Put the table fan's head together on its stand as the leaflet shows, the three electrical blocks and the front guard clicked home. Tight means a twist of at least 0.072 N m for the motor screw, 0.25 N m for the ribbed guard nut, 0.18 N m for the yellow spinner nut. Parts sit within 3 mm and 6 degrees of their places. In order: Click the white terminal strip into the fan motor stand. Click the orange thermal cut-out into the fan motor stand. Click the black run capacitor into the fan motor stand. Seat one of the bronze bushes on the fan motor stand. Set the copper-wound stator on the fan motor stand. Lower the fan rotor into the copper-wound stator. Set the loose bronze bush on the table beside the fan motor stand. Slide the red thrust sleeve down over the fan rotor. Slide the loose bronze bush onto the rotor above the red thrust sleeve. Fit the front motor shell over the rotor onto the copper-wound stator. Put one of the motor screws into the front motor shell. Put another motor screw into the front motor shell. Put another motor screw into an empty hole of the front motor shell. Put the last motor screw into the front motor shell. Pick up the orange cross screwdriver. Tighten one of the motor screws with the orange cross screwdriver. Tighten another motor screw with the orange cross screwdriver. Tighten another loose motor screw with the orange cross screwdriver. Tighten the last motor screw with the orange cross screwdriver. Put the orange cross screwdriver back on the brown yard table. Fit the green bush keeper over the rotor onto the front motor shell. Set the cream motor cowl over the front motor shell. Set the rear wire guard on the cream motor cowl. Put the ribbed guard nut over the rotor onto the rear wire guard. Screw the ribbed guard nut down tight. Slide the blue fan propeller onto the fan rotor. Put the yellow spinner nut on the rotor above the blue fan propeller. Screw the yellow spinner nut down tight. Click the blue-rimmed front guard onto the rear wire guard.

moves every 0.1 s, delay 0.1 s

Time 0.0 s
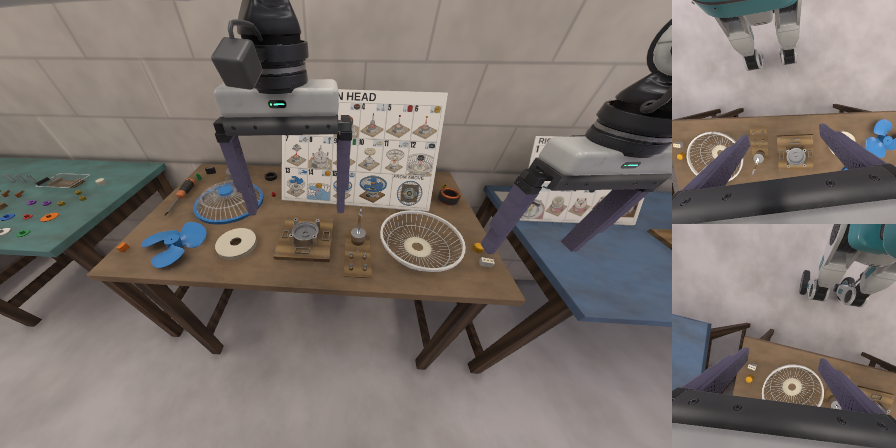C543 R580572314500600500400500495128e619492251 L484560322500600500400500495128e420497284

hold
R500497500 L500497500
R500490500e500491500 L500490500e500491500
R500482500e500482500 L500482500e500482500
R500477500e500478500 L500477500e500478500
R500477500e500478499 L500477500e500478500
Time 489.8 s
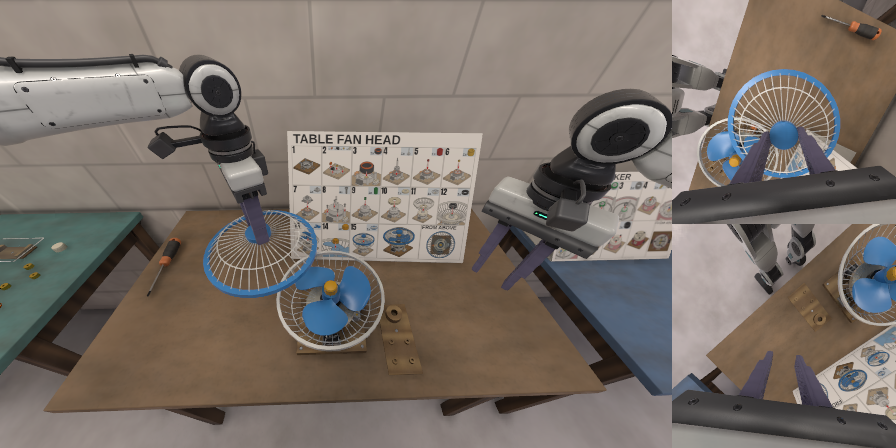C543 R572591312500600500431500572041e630540267 L462586334499600501447499585050e403517287

L550497475499514500500e528495511
L549496475500514500500e531494511
L547498476500513499500e531496510
L543500479500512499500e530497508
L530509485500510500500
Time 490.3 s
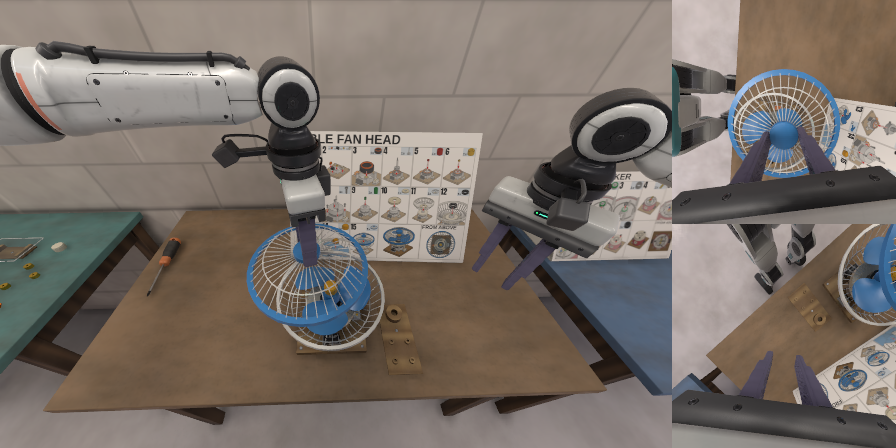C543 R572591312500600500431500572041e630540267 L489585320500600500471499596050e419514293

L516515492500507500500
L505512497
L501504500500501499500
hold
hold
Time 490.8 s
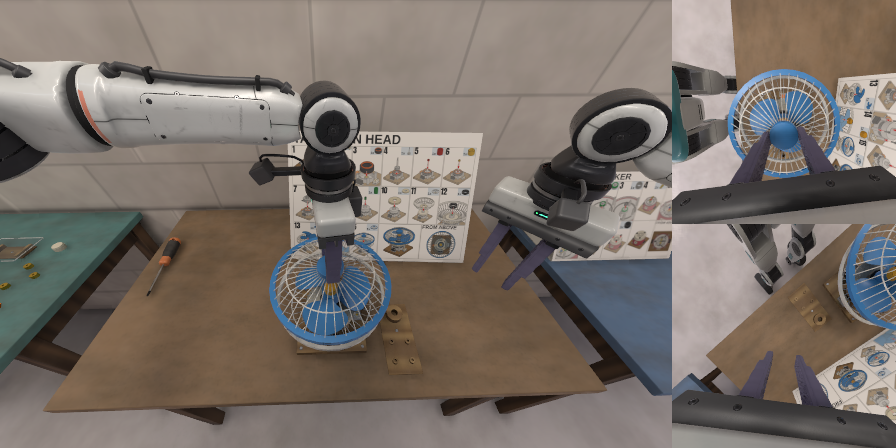C543 R572591312500600500431500572041e630540267 L498590316500600500482500598050e426516295

hold
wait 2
L500508500
L500516500
L500521500
L500521500
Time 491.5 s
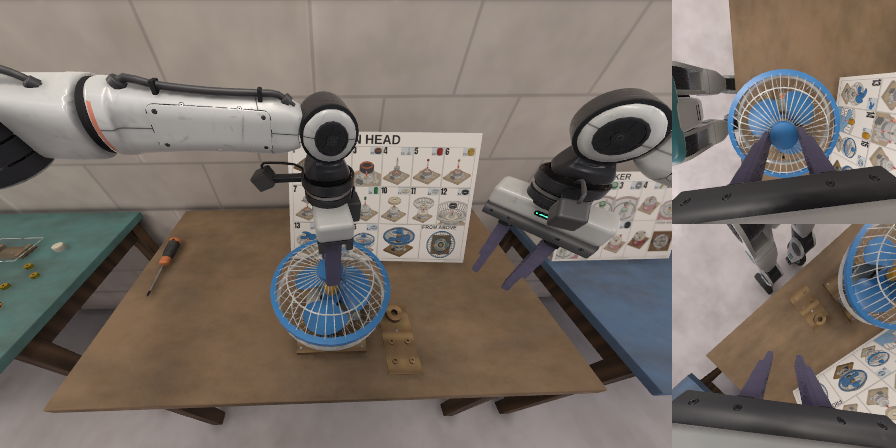C543 R572591312500600500431500572041e630540267 L497594316500600500482500598050e426518296

L500517500
L500512500
L500506500
hold
hold
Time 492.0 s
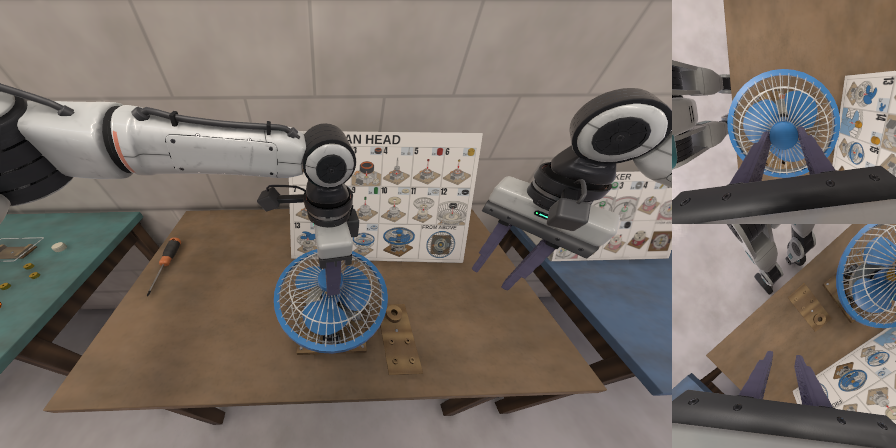C543 R572591312500600500431500572041e630540267 L498601316500600500482500598050e426522297

L500505500
L500508500
L500512500
L500515500e501504501
L500517500e501504501
L500519500
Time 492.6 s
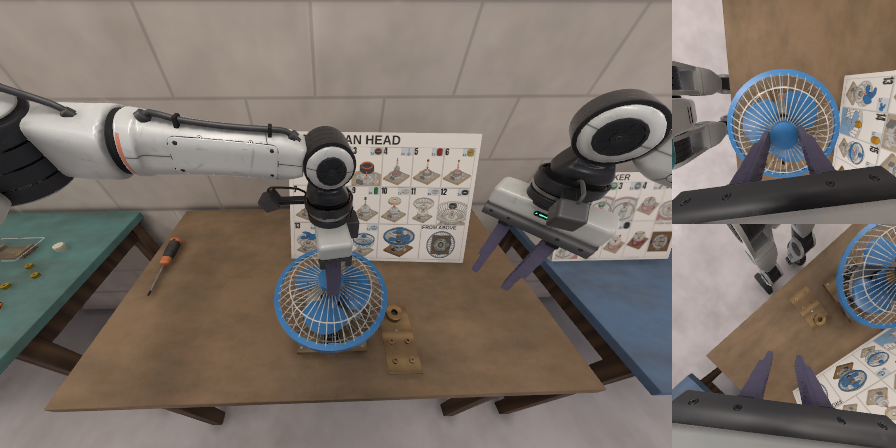C543 R572591312500600500431500572041e630540267 L498602317500600501482499598050e426522298

L500519500
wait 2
L500514500
L500509500
L500504500
L500499500
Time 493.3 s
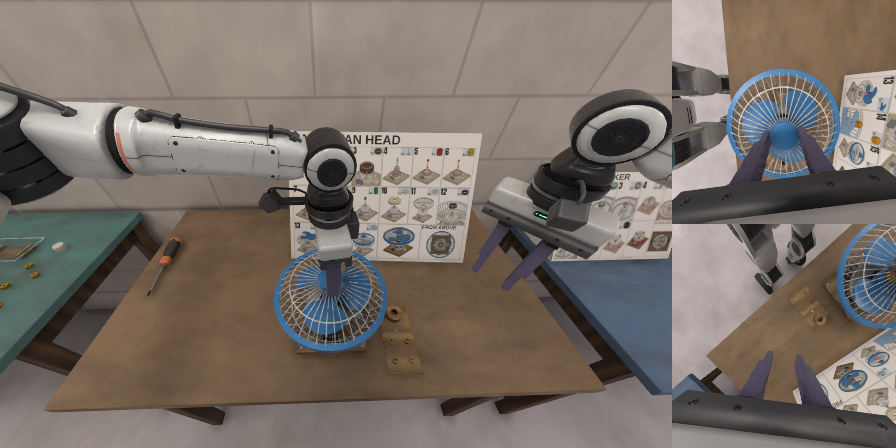C543 R572591312500600500431500572041e630540267 L498602317500600501482499598050e426522297

L500498500
hold
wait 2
L500499500
L500500500499499500512
hold
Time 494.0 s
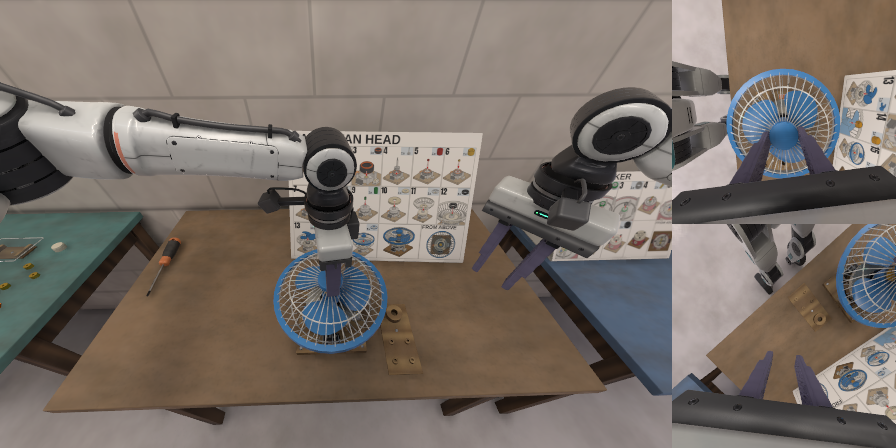C543 R572590312500600500431500572041e630540267 L498602316500600501482499598050e426522297

hold
hold
hold
hold
L498488499500499500500
L494476499500498500500
